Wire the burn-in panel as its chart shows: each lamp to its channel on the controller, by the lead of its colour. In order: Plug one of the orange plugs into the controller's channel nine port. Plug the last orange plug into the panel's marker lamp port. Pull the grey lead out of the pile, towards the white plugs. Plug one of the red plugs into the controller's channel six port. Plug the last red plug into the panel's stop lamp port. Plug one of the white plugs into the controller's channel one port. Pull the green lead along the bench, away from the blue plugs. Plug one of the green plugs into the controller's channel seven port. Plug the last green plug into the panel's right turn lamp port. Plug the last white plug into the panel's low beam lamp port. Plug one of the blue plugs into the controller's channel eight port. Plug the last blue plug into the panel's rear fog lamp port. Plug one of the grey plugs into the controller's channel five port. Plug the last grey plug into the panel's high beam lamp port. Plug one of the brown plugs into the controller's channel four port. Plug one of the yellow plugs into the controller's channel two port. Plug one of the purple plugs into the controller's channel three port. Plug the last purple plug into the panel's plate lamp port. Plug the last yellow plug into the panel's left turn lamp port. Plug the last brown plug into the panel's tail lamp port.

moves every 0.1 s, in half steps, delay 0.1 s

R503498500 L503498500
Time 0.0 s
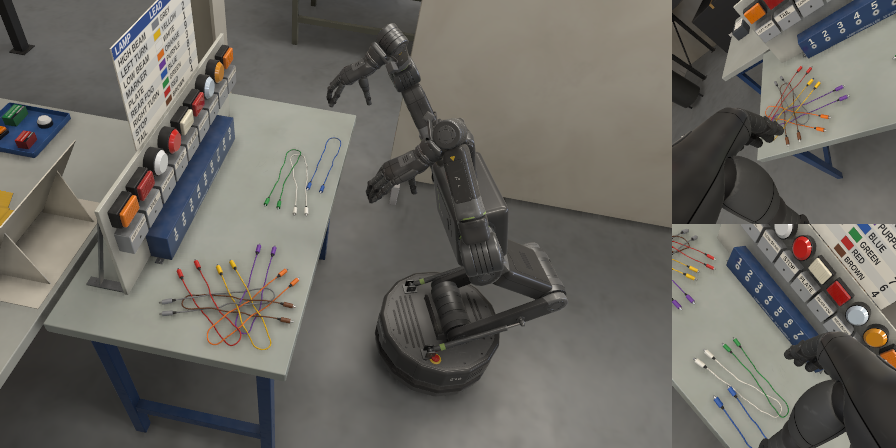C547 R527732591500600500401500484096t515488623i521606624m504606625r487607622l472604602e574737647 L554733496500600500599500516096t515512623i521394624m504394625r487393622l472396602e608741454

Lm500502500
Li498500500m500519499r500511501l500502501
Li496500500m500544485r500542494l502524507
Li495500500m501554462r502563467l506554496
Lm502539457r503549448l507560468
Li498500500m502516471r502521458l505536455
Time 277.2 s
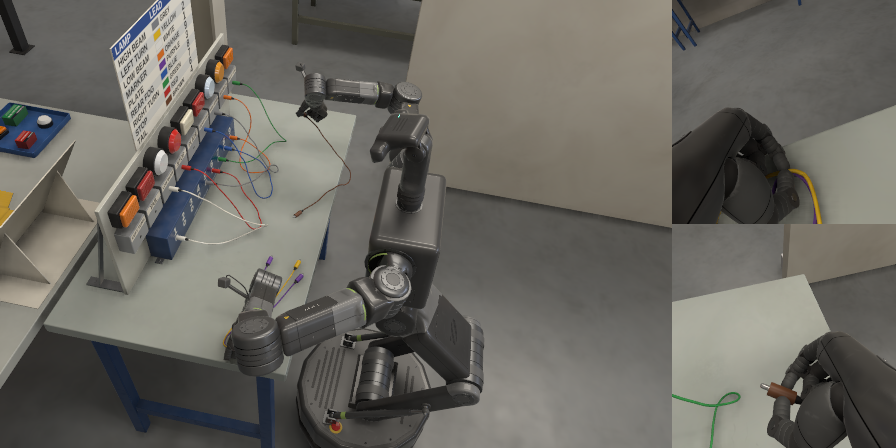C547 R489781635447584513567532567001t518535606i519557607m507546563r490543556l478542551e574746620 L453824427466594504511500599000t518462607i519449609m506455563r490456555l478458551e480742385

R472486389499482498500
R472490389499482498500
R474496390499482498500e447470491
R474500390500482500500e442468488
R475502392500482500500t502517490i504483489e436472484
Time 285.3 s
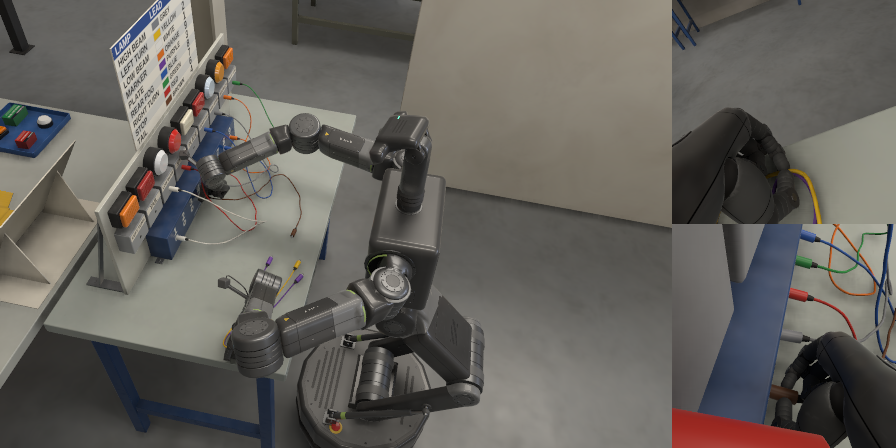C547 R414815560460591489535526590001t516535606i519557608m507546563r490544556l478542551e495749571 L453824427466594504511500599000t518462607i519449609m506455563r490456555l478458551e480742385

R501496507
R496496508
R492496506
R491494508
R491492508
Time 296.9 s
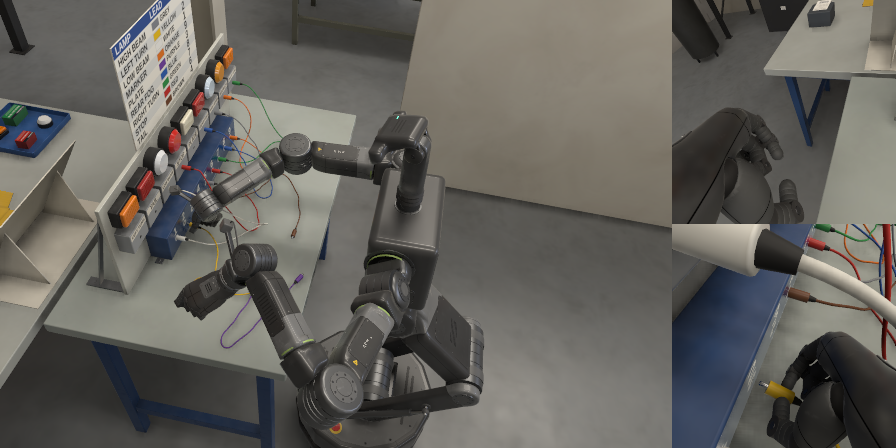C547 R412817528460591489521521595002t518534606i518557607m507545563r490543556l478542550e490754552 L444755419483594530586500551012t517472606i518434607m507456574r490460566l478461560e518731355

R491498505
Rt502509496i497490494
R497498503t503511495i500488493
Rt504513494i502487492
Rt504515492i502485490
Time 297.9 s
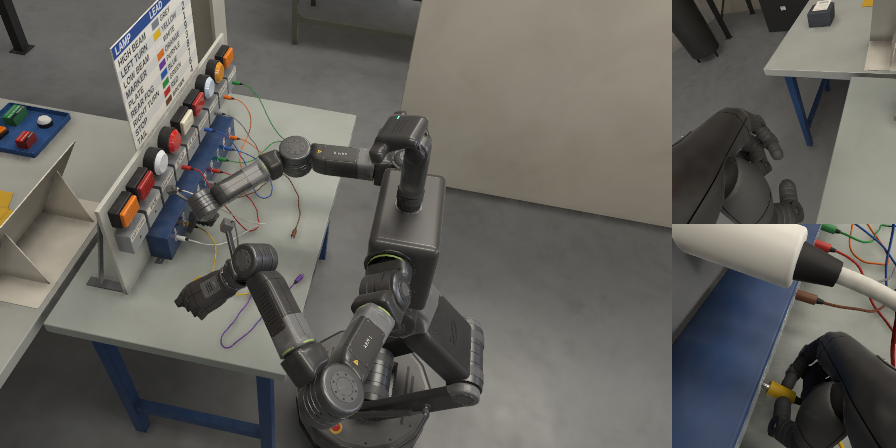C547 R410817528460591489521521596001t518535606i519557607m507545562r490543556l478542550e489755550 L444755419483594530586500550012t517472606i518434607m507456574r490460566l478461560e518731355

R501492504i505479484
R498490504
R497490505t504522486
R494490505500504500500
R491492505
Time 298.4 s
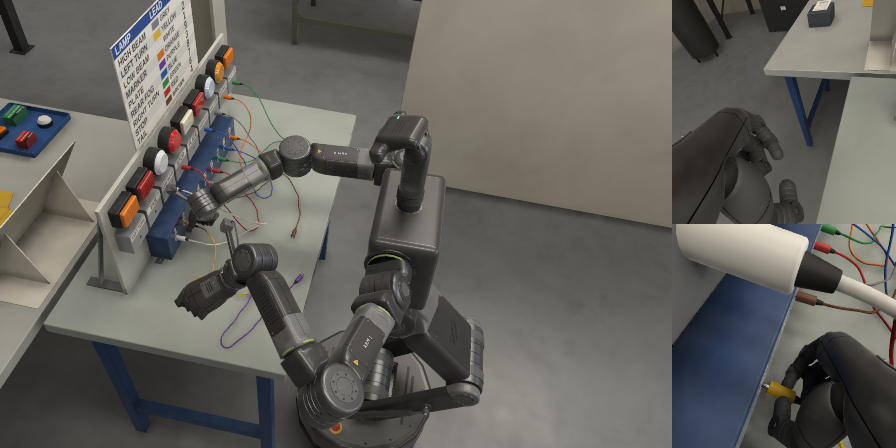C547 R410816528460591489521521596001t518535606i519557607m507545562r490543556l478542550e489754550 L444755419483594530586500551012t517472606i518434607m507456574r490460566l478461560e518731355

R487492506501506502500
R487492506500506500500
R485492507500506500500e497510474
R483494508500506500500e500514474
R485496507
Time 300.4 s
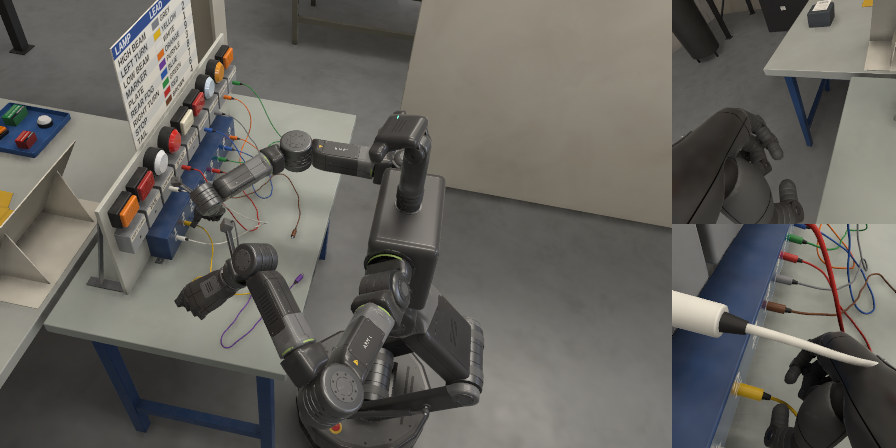C547 R418806527459591495532520593012t517528606i517566608m507544569r490542560l478540554e490752553 L444755420483594530586500550012t517472606i518434607m507456574r490460566l478461560e518731355

R581476441510558497500m500500504r500499504l500500503e491476431
R566490426512560496500r500499503e492490401
R563500422512562496500r500500502l501500501e497492387
R562504427510562497500r500500502e506476390
R566502439509562498500e511472404
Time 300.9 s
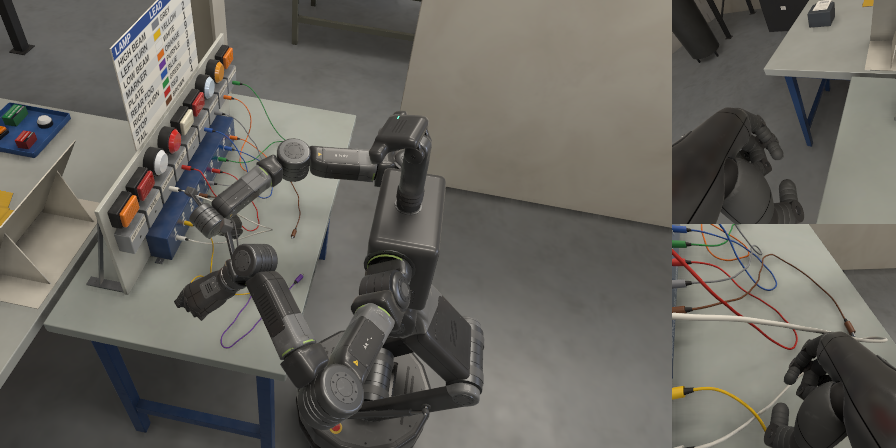C547 R436803512466591523574511566011t517528606i517566608m507544574r490540565l478540559e488747538 L444755419483594530586500551012t517472606i518434607m507456574r490460566l478461560e518731355

R571500448507560497500l500499501e513478423
R575500456505560496500e510482446
R577502459505562496500e508490468
R580500462503562495500e500502497
R582502465503560495500e494518528
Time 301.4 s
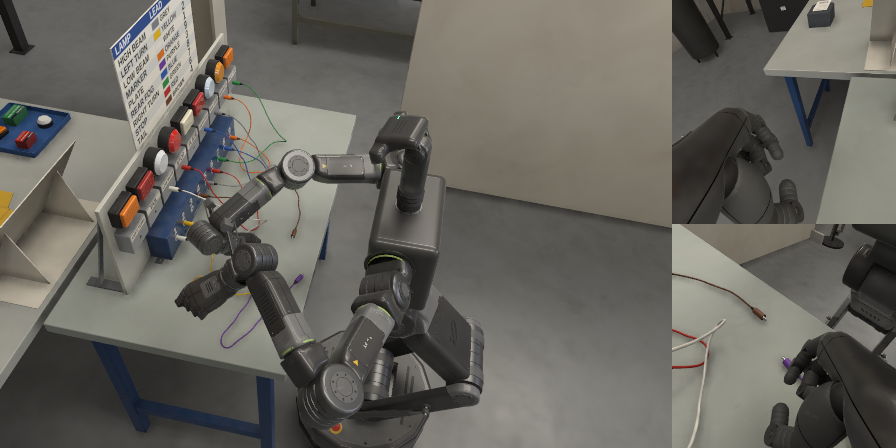C547 R455804499486589543598506519011t517528606i517566608m507544574r490540566l478539560e491741521 L444755419483594530586500550012t517472606i518434607m507456574r490460566l478461560e517731356

R583506466501560494500e488532548
R583508466499562496500e486542560
R585516462499564496500e490560567
R584522461499562496500e495570568
R578532460497556497500e502564563
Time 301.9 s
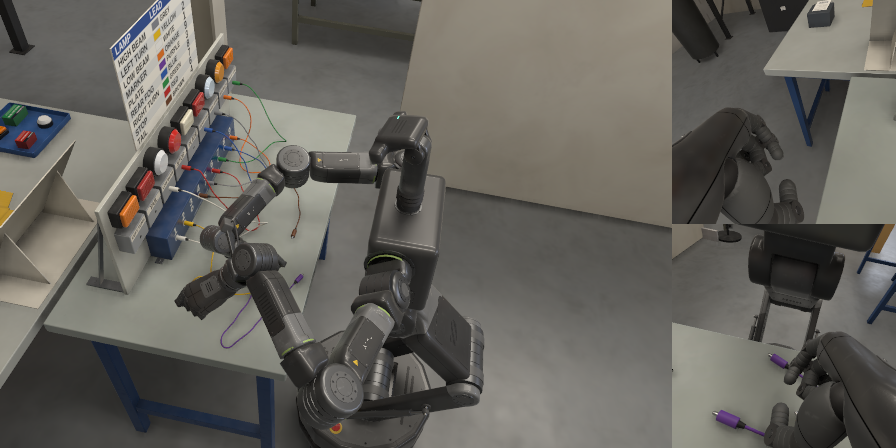C547 R477807489514589544594502466011t517528606i517566608m507544574r490540566l478539560e488749533 L444755420483594530586500550012t517472606i518434607m507456574r490460566l478461560e517731356

R570538462496550498500e504550550
R553538470496534498500e506546533
R533532481497518500500e507548515
R518520491
hold
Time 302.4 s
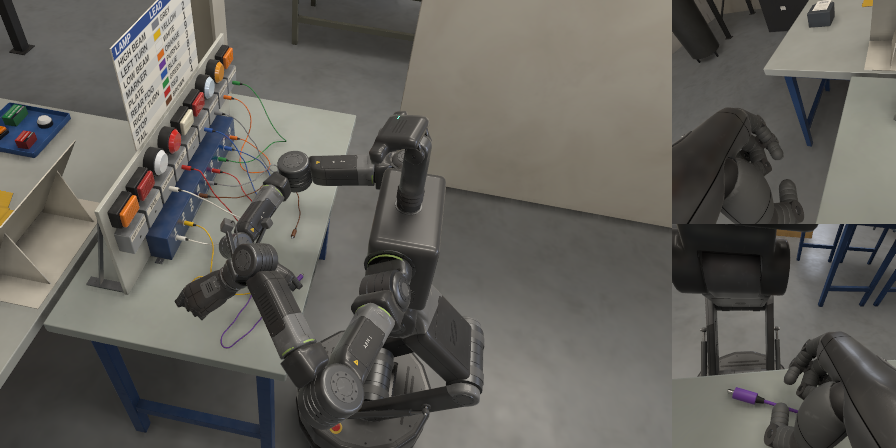C547 R491815481528589537579501439011t517528606i517566608m507544574r490540566l478539560e489763543 L444755419483594530586500550012t517472606i518434607m507456574r490460566l478461560e518731355

hold
hold
R511506517497498500500
R521516532497494500500
R527530543497490500500
R527538540500488500500
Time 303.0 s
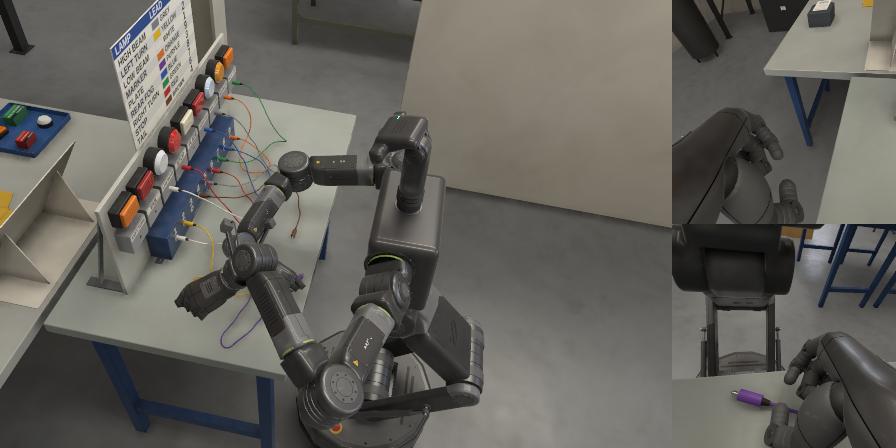C547 R493817483527589536580500440011t517528606i517566608m507544574r490540566l478539560e490765547 L444755419483594530586500550012t517472606i518434607m507456574r490460566l478461560e518731355

R518538529500490500500
R510530512
R503518503
hold
hold
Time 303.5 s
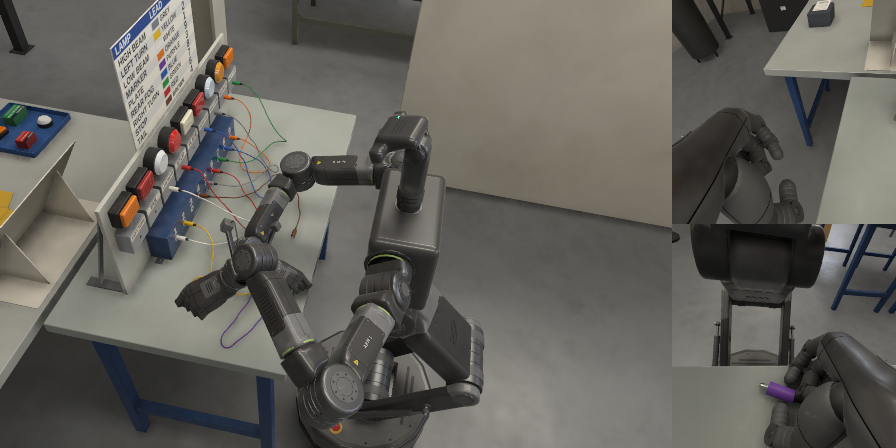C547 R496826489525589537584499445011t518529606i518565608m507544574r490540566l478539560e491769550 L444755419483594530586500550012t517472606i518434607m507456574r490460566l478461560e518731355

Rt500499501
hold
Rt500504501i501495500
hold
Ri500495500
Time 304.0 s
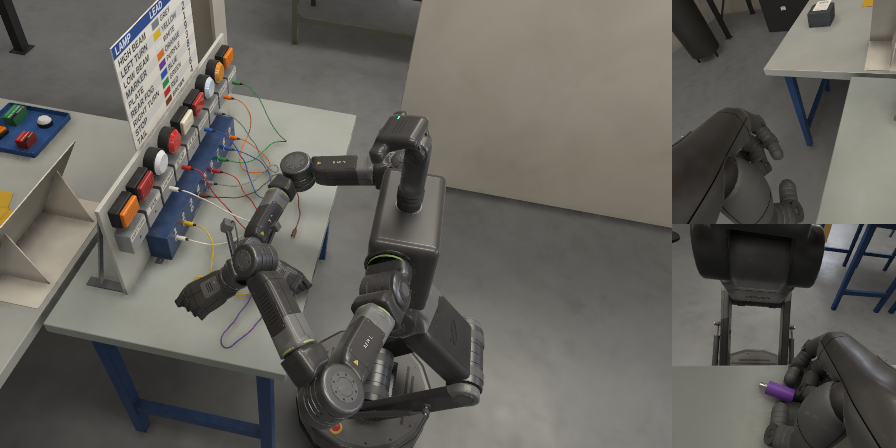C547 R496826489525589537584499445010t518529606i518564608m507544574r490540566l478539560e491769550 L444755419483594530586500551012t517472606i518434607m507456574r490460566l478461560e518731355

Rt499503500i500495500
Ri500495500
Ri500499500
Rt500505496i501494496m500500499r500500498l501500499
R503500503t501513492i503487491m500500497r500500497l501500497
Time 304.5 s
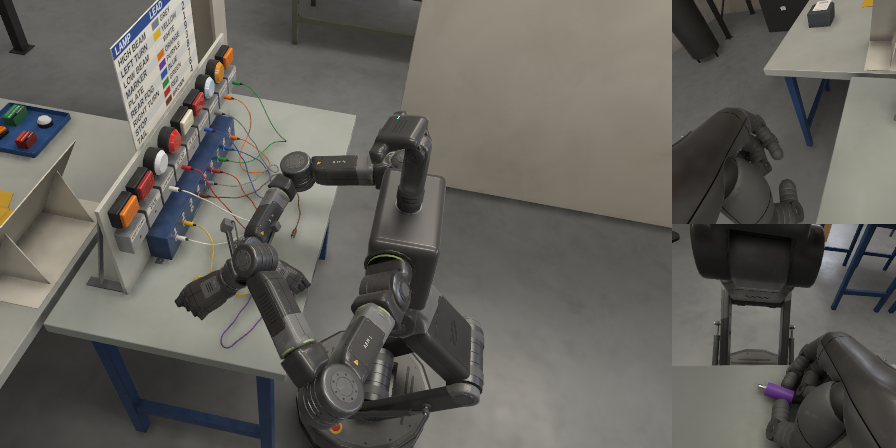C547 R496826489525589537584500445004t518532607i518558608m507544574r490540566l478539560e491769550 L444755419483594530586500550012t517472606i518434607m507456574r490460566l478461560e518731355

Rt502516491i504485490r500500497
Rt501510495i502489494m500500497r500500497l501500497
Rt500506497i501493497m500500497r500500497
Rm500500497r500500497l501501498
Rt501506497m500500497r500500497l500500498
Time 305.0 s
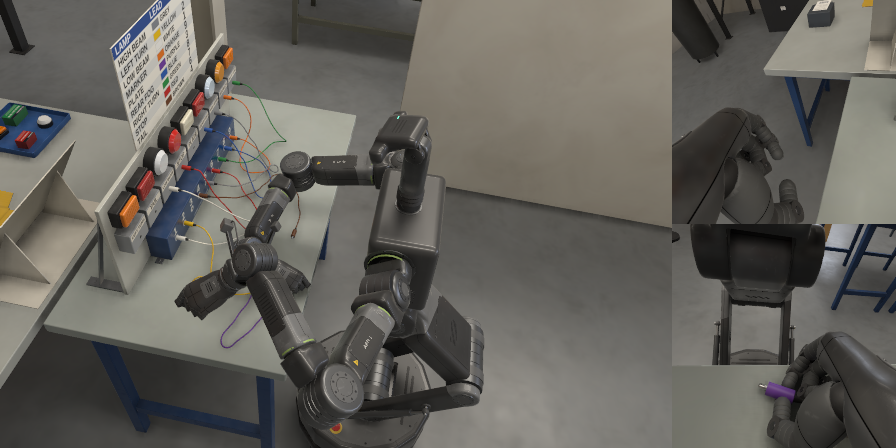C547 R496826489525589537584500445001t518534605i519557607m507544570r490540562l479539556e491769551 L444755419483594530586500551012t517472606i518434607m507456574r490460566l478461560e518731355

Rm500500497l500500498
Rm500500497r500501497l500500498
R501496502
R501486502m500500497l500501499
R498472501500498500500
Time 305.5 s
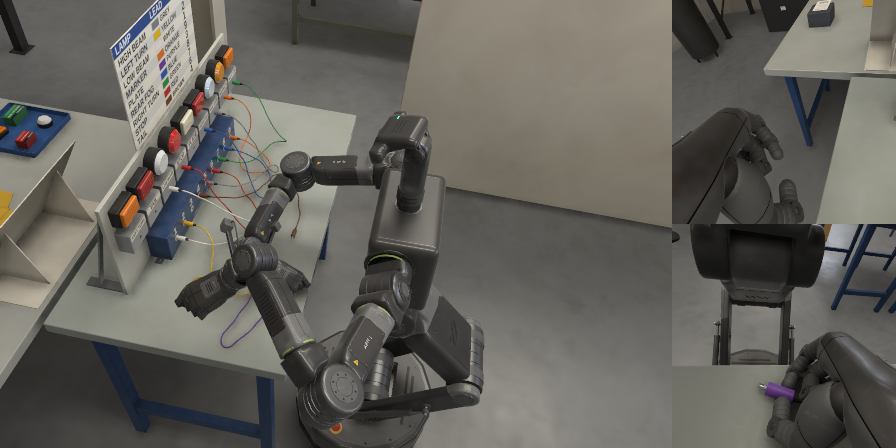C547 R496826489525589537584500445002t518534606i518557607m507544565r490540558l479539553e491769550 L444755419483594530586500550012t517472606i518434607m507456574r490460566l478461560e518731355

R495448504501490502500m500501498r500501499l500501499
R492426506501480502500
R486406511501464504500
R476398522502450506500t501507496i502492495r499501499l500501499
R462406536503440507500t501509495i502490494
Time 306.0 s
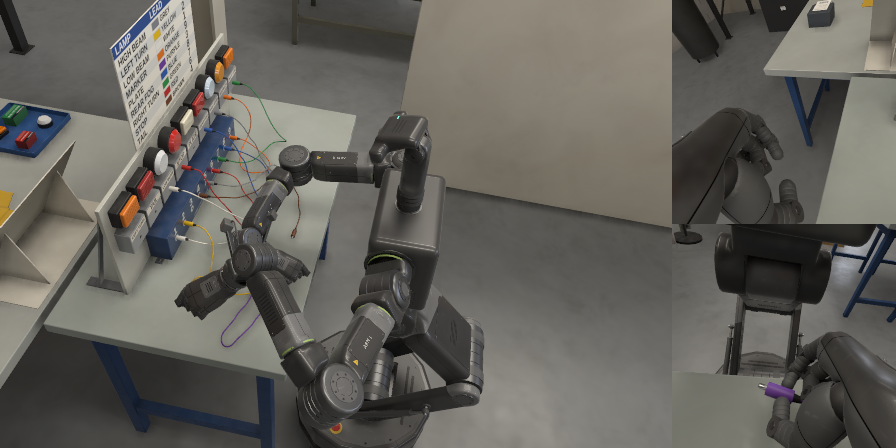C547 R494811490518590541590501457002t518534606i518557607m507545562r490541557l478541551e489760548 L444755419483594530586500550012t517472606i518434607m507456574r490460566l478461560e518731355

R448422550503438507500t501511494i503488493r500502499e498420481
R438440560502438509500t501513493i503487492e503400488
R433450564501438507500t501515491i503485490r500501500e511390494
R434456565499436508500t502517490i504483489e518400506
R436456564499436508500e523408512
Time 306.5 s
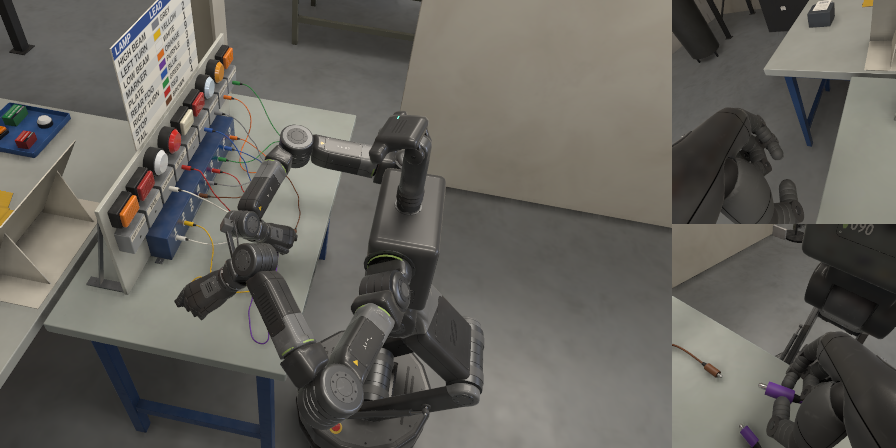C547 R479793503488589543599508510002t519534605i519557607m507545562r490543556l478542551e489738545 L444755419483594530586500551012t517472606i518434607m507456574r490460566l478461560e517731355

R436456564498436510500t502519489i504481488e529410520
R435456563496438508500e531420526
R433456564495438507500e530444547
R432456565495436507500e529460559
R427462566494436505500
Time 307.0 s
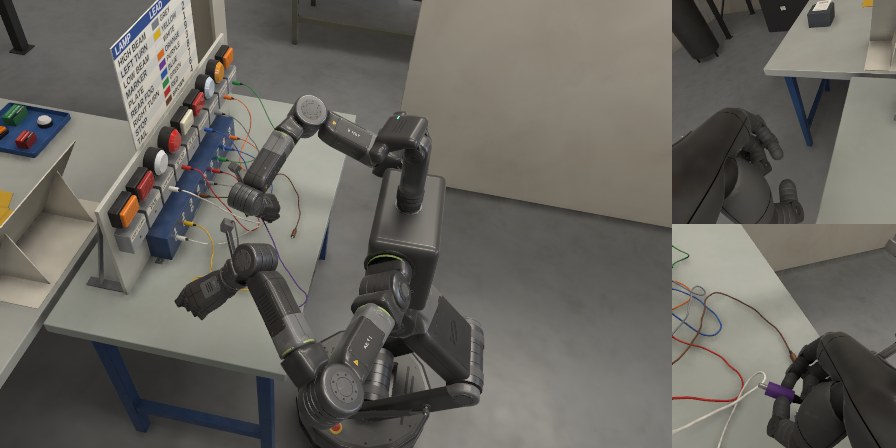C547 R461782518461588526578516561001t518534606i519556607m507545562r490543556l478542551e497717552 L444755419483594530586500550012t517472606i518434607m507456574r490460566l478461560e518731355

R420466564494438505500
R410476557494438505500
R402488550493440503500
R399510543494450502500
R402532535494462502500
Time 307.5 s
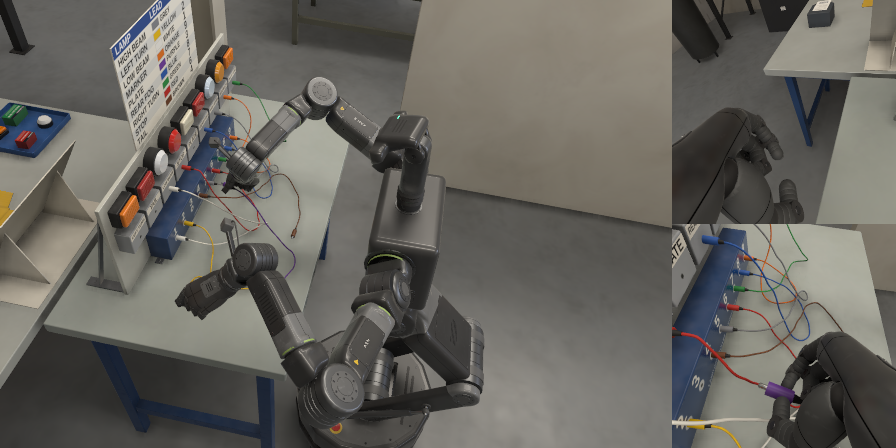C547 R439775532452587496534523591001t518534606i519556607m507545562r490543556l478542551e503715568 L444755420483594530586500550012t517472606i518434607m507456574r490460566l478461560e518731355

R426566523497478503500
R454594516
R485612510
R502614509
R510606512
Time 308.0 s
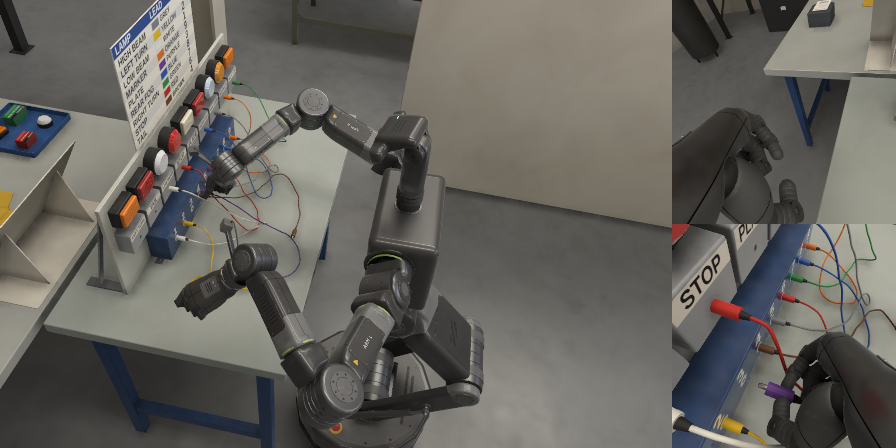C547 R422792538453587486516525595001t518534606i519556607m507545562r490543556l478542551e498727570 L444755419483594530586500551012t517472606i518434607m507456574r490460566l478461560e518731355

R512596518t501516491i503484490r500500499e492544506
R512572518t500512494i502488494m500501499r500501499l500501499e495528504
R511548514t500509495i502490495e499518506
R506524508t501510495e501516507
Rm500499501l501499501e500510503
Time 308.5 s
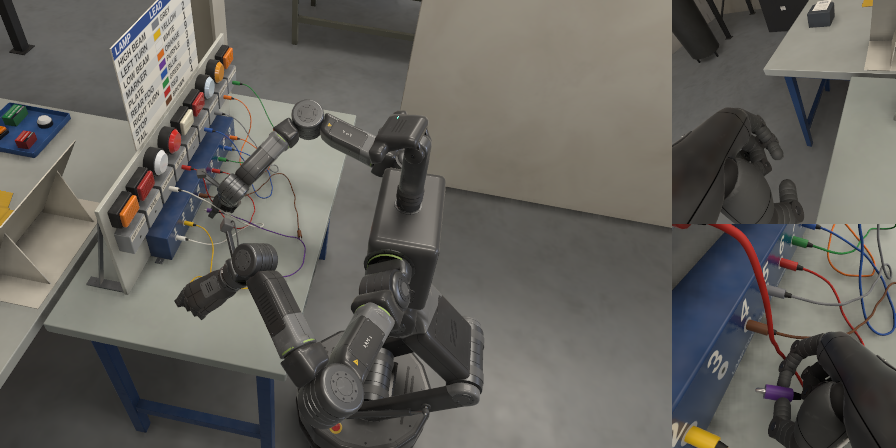C547 R424814542452587486517525595002t517534606i523556608m507546562r490544555l478543550e497737572 L444755420483594530586500550012t517472606i518434607m507456574r490460566l478461560e518731355

Rr500499500
hold
hold
hold
hold
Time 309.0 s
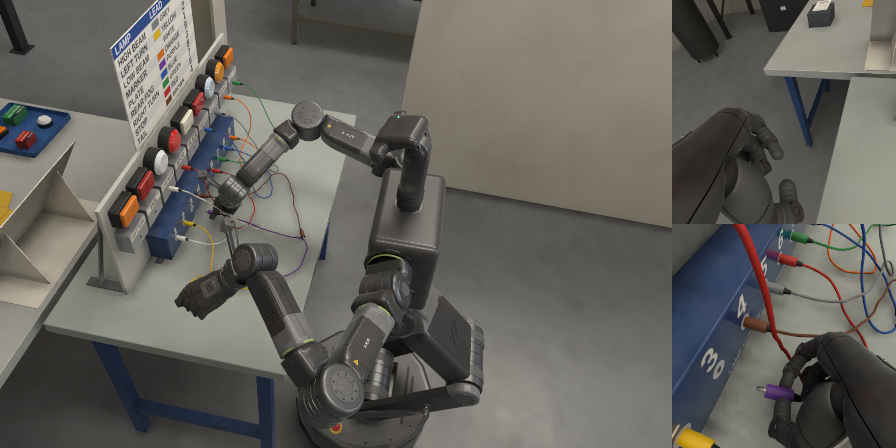C547 R424815542452587485517525595002t517534607i520557608m507545563r490543555l478542551e497738572 L444755419483594530586500550012t517472606i518434607m507456574r490460566l478461560e518731355

hold
hold
hold
hold
hold
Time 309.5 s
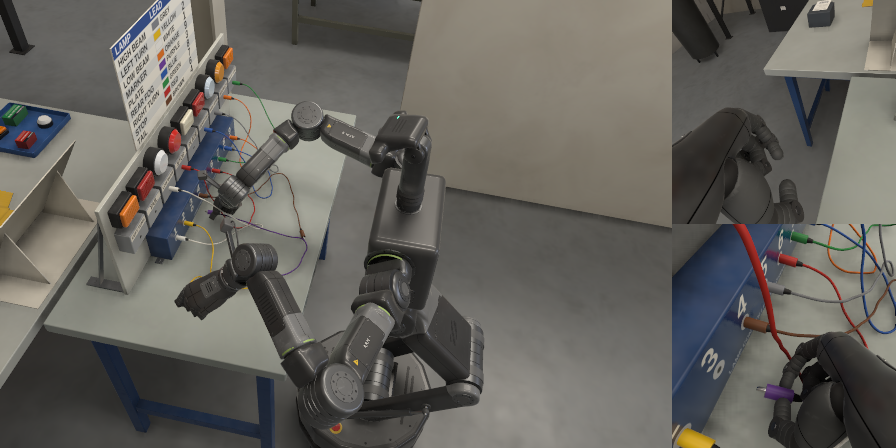C547 R424815542452587486517525595002t517534607i520557608m507545563r490543555l478542551e497738572 L444755419483594530586500551012t517472606i518434607m507456574r490460566l478461560e518731355

hold
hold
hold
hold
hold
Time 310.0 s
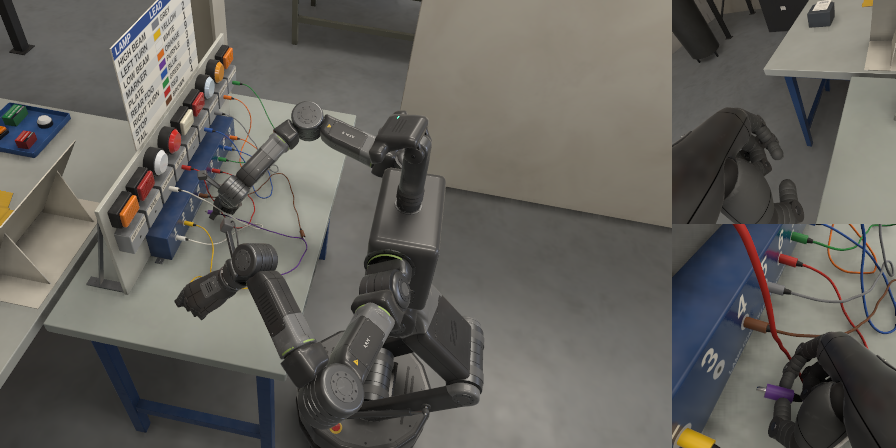C547 R424815542452587486517525595002t517534607i520557608m507545563r490543555l478542551e497738572 L444755419483594530586500550012t517472606i518434607m507456574r490460566l478461560e518731355

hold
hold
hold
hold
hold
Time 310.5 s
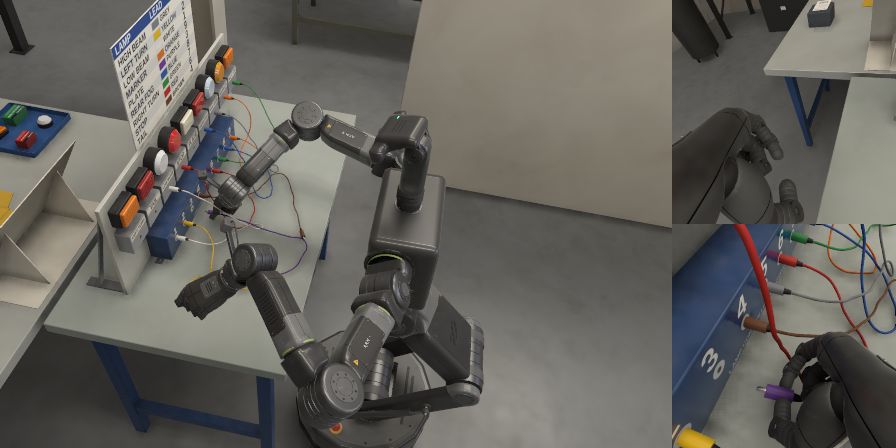C547 R424815542452587486517525595002t517534607i520557608m507545563r490543555l478542551e497738572 L444755419483594530586500550012t517472606i518434607m507456574r490460566l478461560e518731355

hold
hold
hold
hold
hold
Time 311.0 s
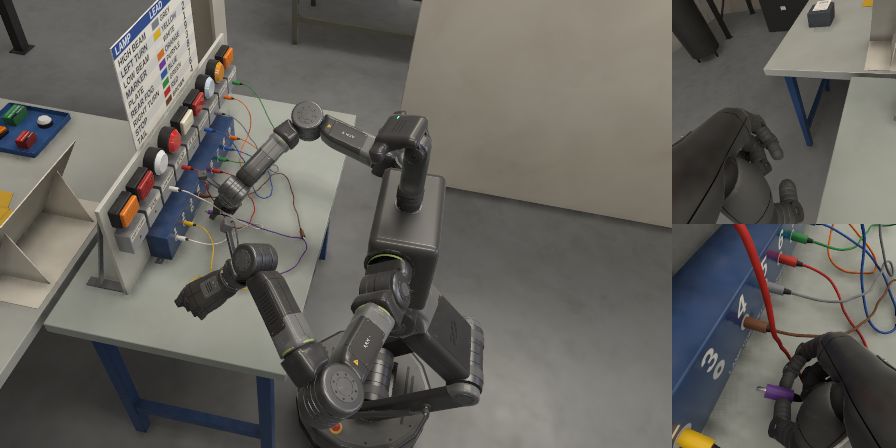C547 R424815542452587486517525595002t517534607i520557608m507545563r490543555l478542551e497738572 L444755419483594530586500550012t517472606i518434607m507456574r490460566l478461560e518731355

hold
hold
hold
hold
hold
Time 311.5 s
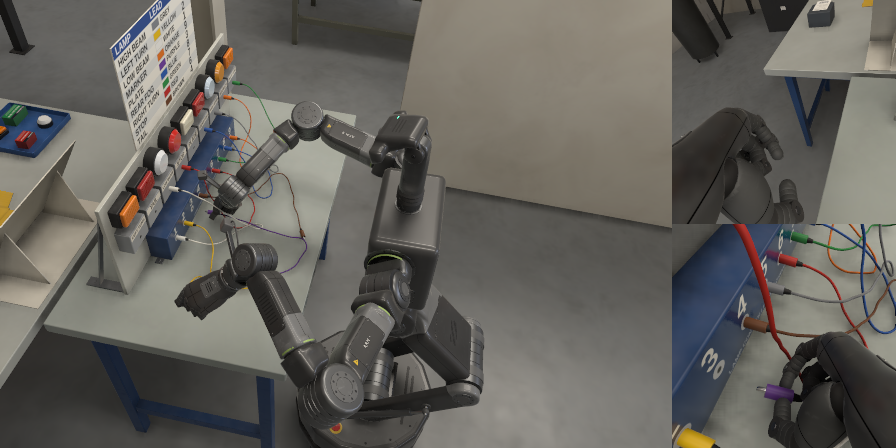C547 R424815542452587486517525595002t517534607i520557608m507545563r490543555l478542551e497738572 L444755419483594530586500550012t517472606i518434607m507456574r490460566l478461560e518731355

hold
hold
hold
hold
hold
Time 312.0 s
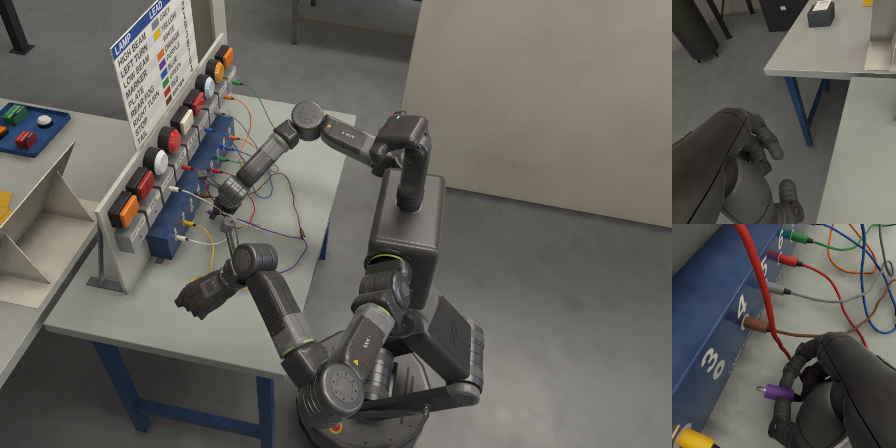C547 R424815542452587486517525595002t517534607i520557608m507545563r490543555l478542551e497738572 L444755419483594530586500550012t517472606i518434607m507456574r490460566l478461560e518731355

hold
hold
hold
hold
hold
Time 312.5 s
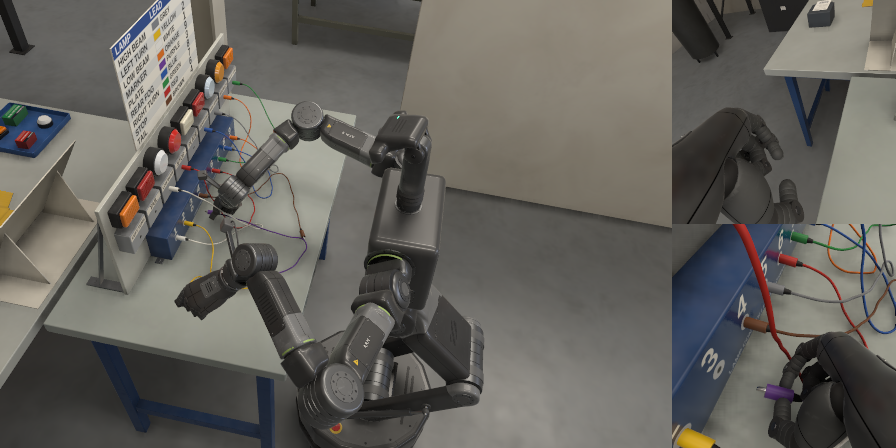C547 R424815542452587486517525595002t517534607i520557608m507545563r490543555l478542551e497738572 L444755419483594530586500550012t517472606i518434607m507456574r490460566l478461560e518731355

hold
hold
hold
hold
R491498505498508494500
R477498506497514490500
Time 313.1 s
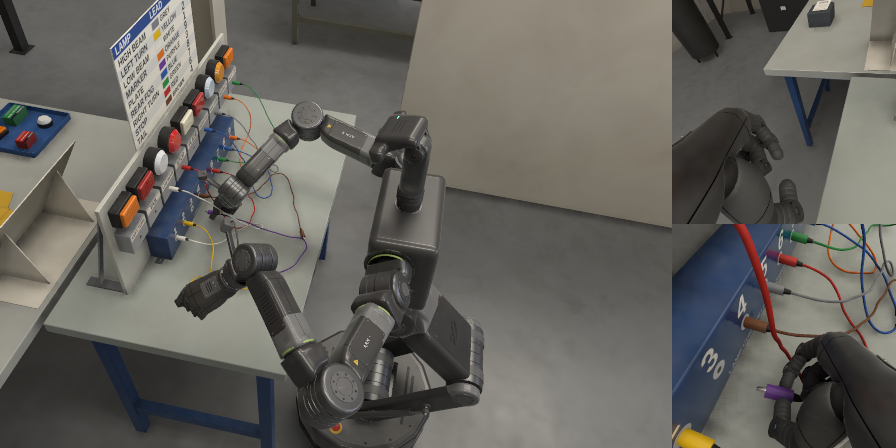C547 R424815542452587486517525595002t517534607i520557608m507545563r490543555l478542551e497738572 L444755419483594530586500550012t517472606i518434607m507456574r490460566l478461560e518731355

R467498506496518485500
R467500506497518487500
R469498507498512491500
R477498506t502512493i501488493
R484496505t502511494i501488494
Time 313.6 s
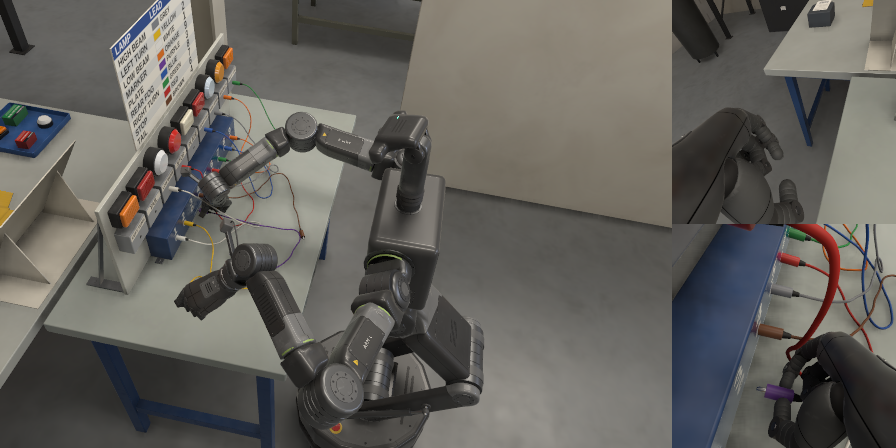C547 R417816544460591489532525591002t517534607i520557608m507545563r490543555l478542551e492743563 L444755419483594530586500551012t517472606i518434607m507456574r490460566l478461560e518731355

R488498504t502510495i502490495
R490498503
R491498502t501510495
R494498502
Rt502512494i500488493
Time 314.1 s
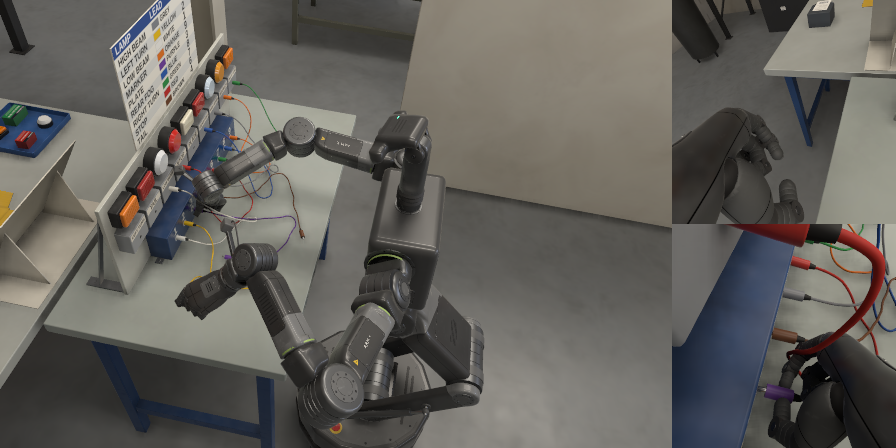C547 R413815544460591489532525591002t517534606i521557608m507545563r490543555l478542551e491744560 L444755420483594530586500550012t517472606i518434607m507456574r490460566l478461560e518731355

Rt502514492i500486491
Rt503516491i502484490
Rt504518490i504482489
Rt504520488i504481487
Rt504521487i505480486
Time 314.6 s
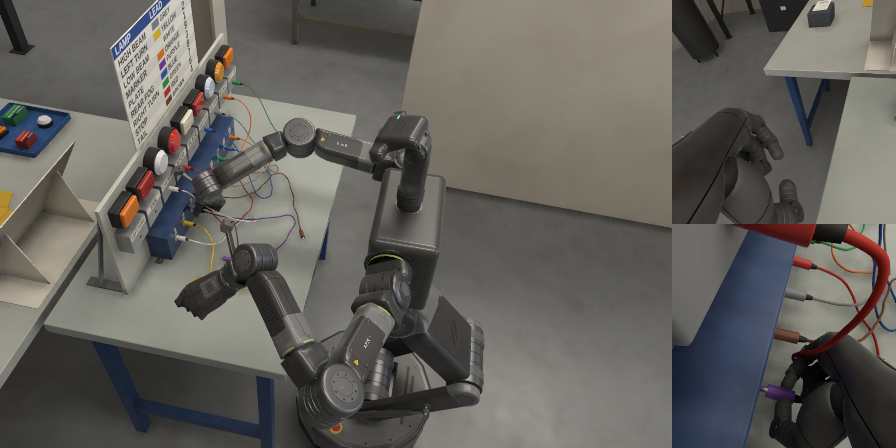C547 R413816544460591489532525591001t516534606i519556608m507545563r490543555l478542551e491745560 L444755419483594530586500551012t517472606i518434607m507456574r490460566l478461560e518731355

hold
hold
R498496504t504523485i505479484
R497494505t504524484i505477483
R492494506500502500500t505525484
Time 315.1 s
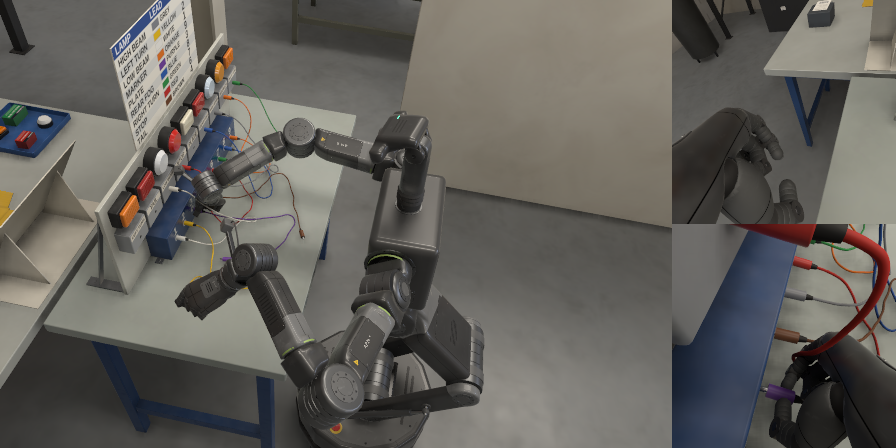C547 R413815544460591489532525591001t516534606i519556608m507545563r490543555l478542551e491745560 L444755419483594530586500551012t517472606i518434607m507456574r490460566l478461560e518731355

R489496506500504500500
R487496506500506500500
R485496504500506500500
R484498505499506498500
R482498507
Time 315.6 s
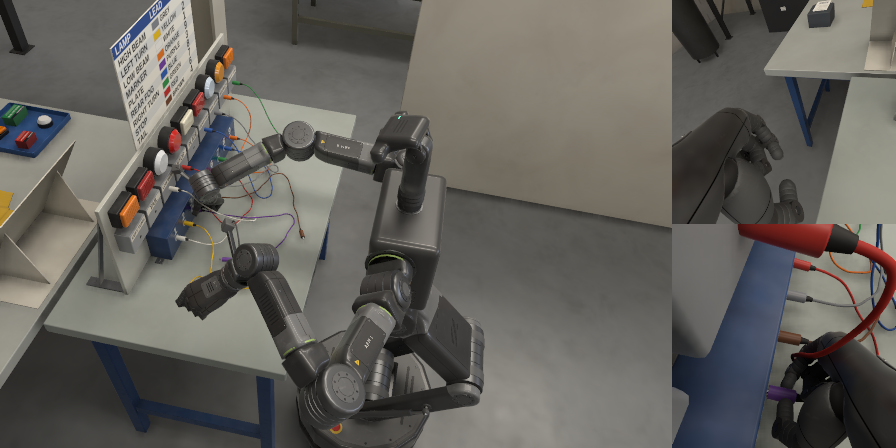C547 R412815545460591490535525590001t514535606i519556608m507545563r490543555l478542551e491746557 L444755419483594530586500550012t517472606i518434607m507456574r490460566l478461560e518731355

R487498506500502500500
hold
R491496505
hold
hold
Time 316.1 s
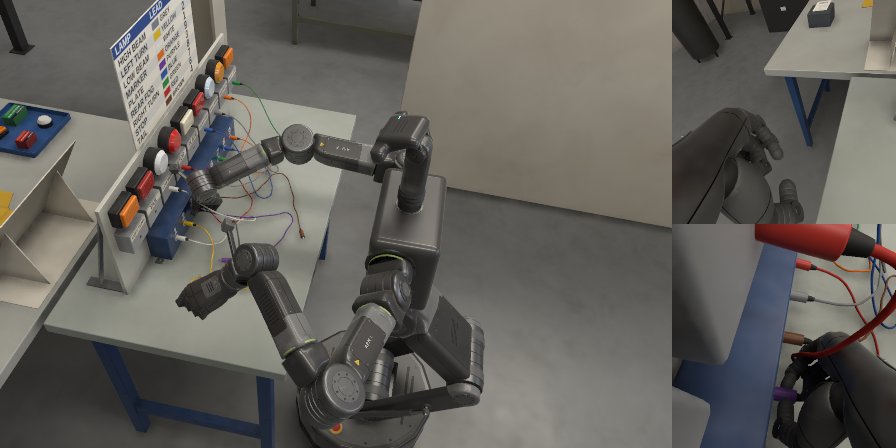C547 R411815545461591491537525590001t514535606i519557608m507545563r490543555l478542551e490747555 L444755419483594530586500550012t517472606i518434607m507456574r490460566l478461560e518731355

R493496503t507522486i505478485m500500501r500500501l500500501
R495496504t505511495i502490493m500499505r500499502l501498502
R497496503t504499500i500504498m499499509r500498506l501498504
Rt504493500i499509499m499501507r500498509l500499505
R498496504t503492501i498509500m500500506l500499504
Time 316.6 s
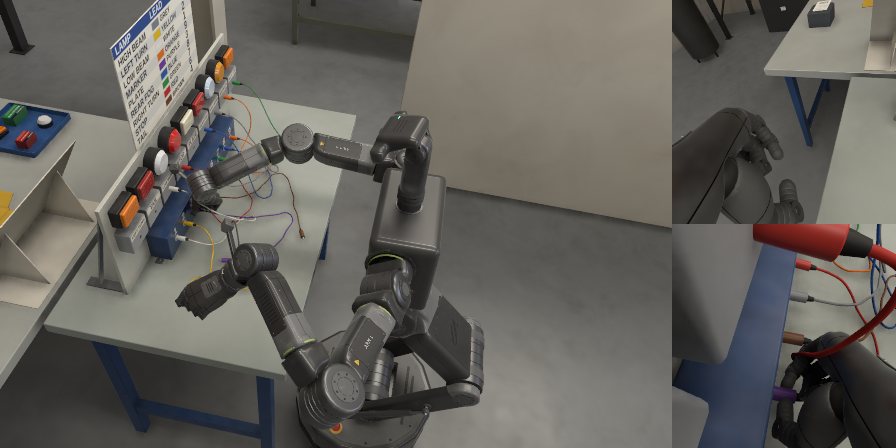C547 R411815545460591491537525590001t515535606i519558608m507544568r490542558l479540553e490747555 L444755419483594530586500551012t517472606i518434607m507456574r490460566l478461560e518731355

R504496502
R518486501t500498500i499502500l500500502
R532474498t500500499i500499500r500500501l500500502
R555466495
R575466491t500501500l501500502
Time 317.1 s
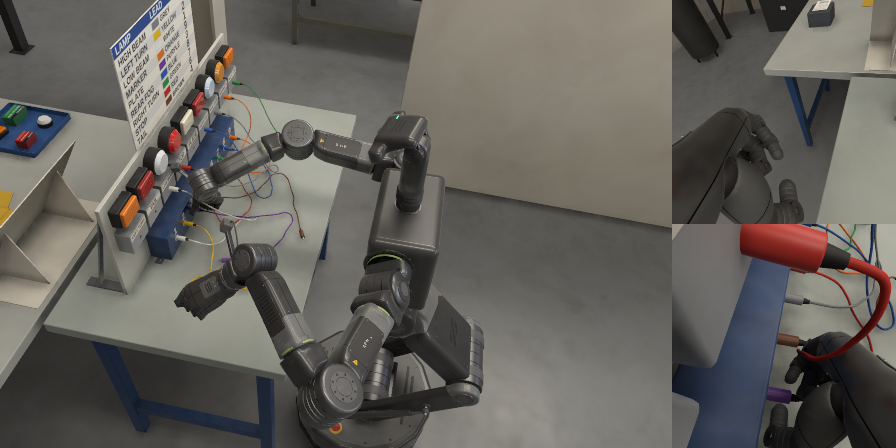C547 R413813544460591491537525590013t518527607i517567607m507544574r490541566l478539558e491744558 L444755419483594530586500550012t517472606i518434607m507456574r490460566l478461560e518731355

R592468487
R603472484
R609476482e529458546 Le502500499
R610478481
R607480473504490499500
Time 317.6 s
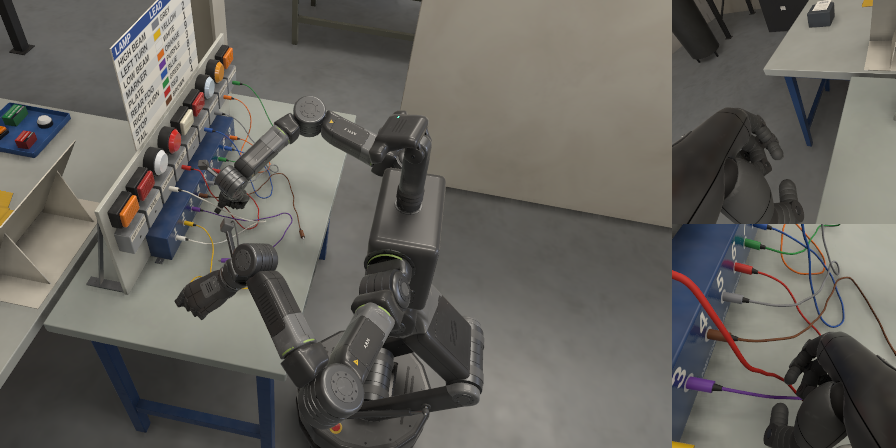C547 R435805540460591491536525590011t518528606i517566608m507544574r490541566l479539560e498732573 L444755420483594530586500550012t517472606i518434607m507456574r490460566l478461560e518731355

R600484458511478501500
R574494436517470502500
R544504414519466505500
R512520403521464507500
R492534401521464507500
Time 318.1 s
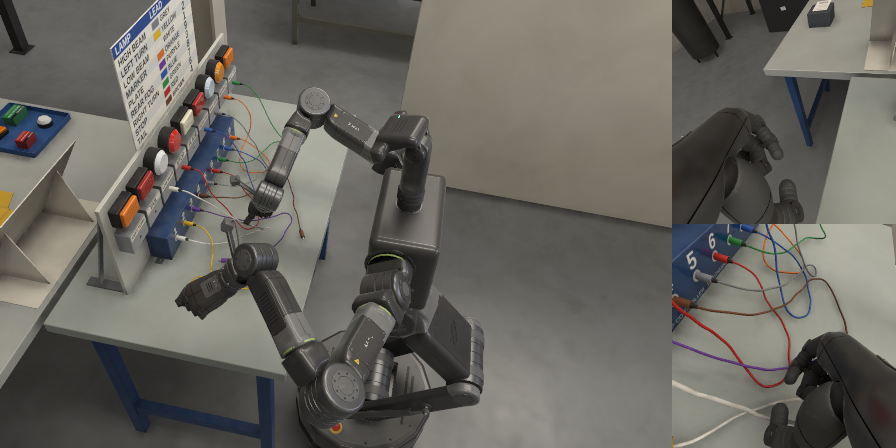C547 R456803527459591493518516597011t518528606i517566608m507544574r490541566l479539560e499726570 L444755420483594530586500551012t517472606i518434607m507456574r490460566l478461560e518731355

R484544413519468508500
R486546429515474509500
R492542448509482505500
R495532465504490502500e488542469
R497516484501496502500e492536491
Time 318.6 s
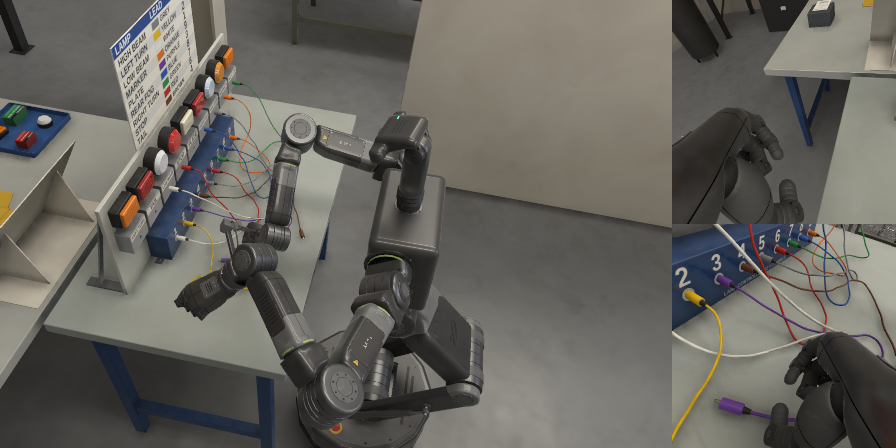C547 R453813506455589496493501600011t518528606i517566608m507544574r490541566l479539560e491733547 L444755419483594530586500551012t517472606i518434607m507456574r490460566l478461560e518731355

hold
R501498502
hold
hold
hold
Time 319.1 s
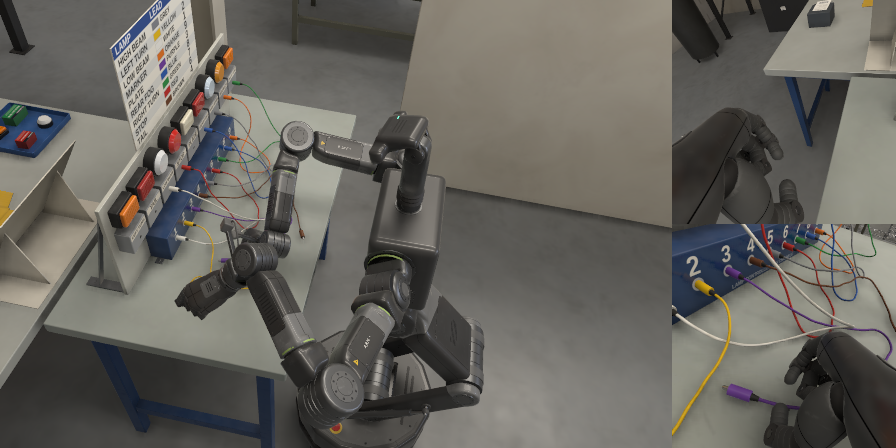C547 R452816504455589496491500600011t518528606i517566608m507544574r490541566l479539560e490738546 L444755419483594530586500550012t517472606i518434607m507456574r490460566l478461560e518731355

hold
R482506499e497518500
R462516497500498500500e495540504
R449528497500496500500e494562502
R448536496e497570503
R466540499e498566501
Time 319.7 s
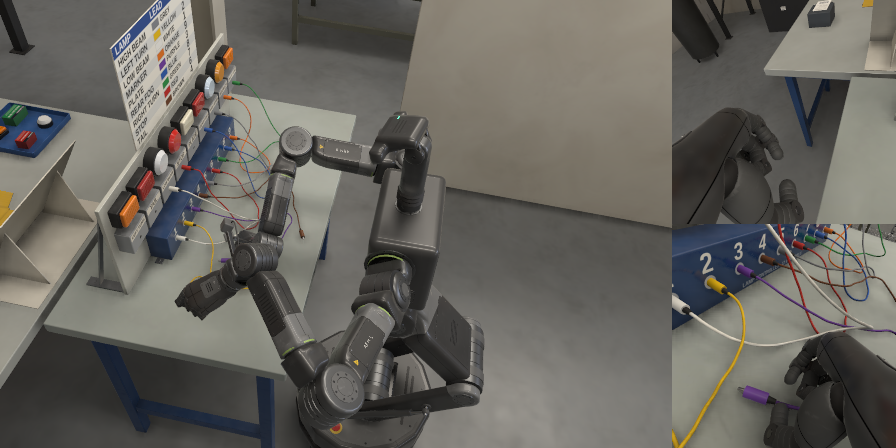C547 R445819503455589495490500599011t518528606i517566608m507544574r490541566l479539560e489744547 L444755419483594530586500551012t517472606i518434607m507456574r490460566l478461560e518731355

R484534500498498501500e500546500
R498518501
R501504502
hold
hold
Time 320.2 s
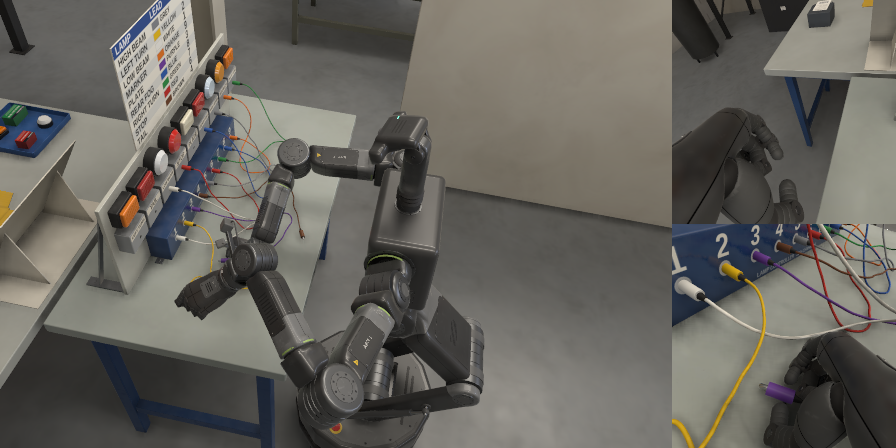C547 R440826503455589494488500599011t518528606i517566607m507544574r490541566l479539560e489754547 L444755419483594530586500551012t517472606i518434607m507456574r490460566l478461560e518731355

hold
Rt499504500i500496500
hold
Ri501495500
Rt500503500i501495500
R501500502
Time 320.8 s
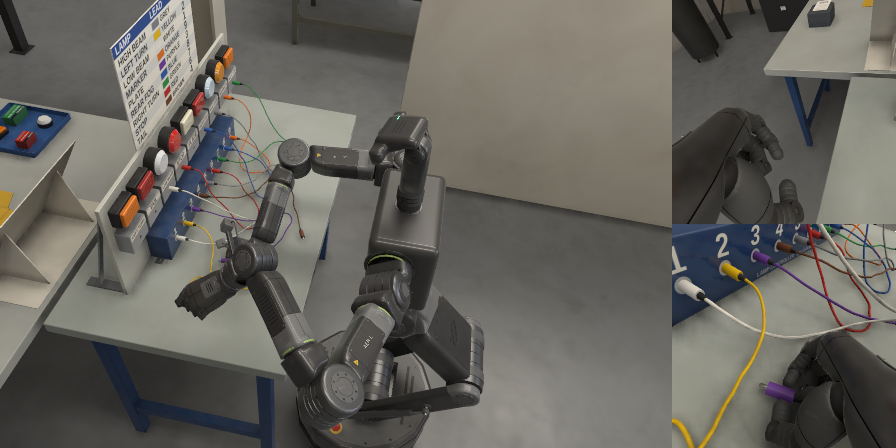C547 R440826503455589494488501599005t518532606i518561607m507544574r490541566l479539560e489754547 L444755419483594530586500551012t517472606i518434607m507456574r490460566l478461560e518731355

Rt500502500i500495500
Rt500502498i500497498r500500499l500500499
Rt501510495i502490494m500500498r500500497l500500498
Rt502517490i504485489m500500497l500500497
Rt501513493i502488493m500500497r500500497
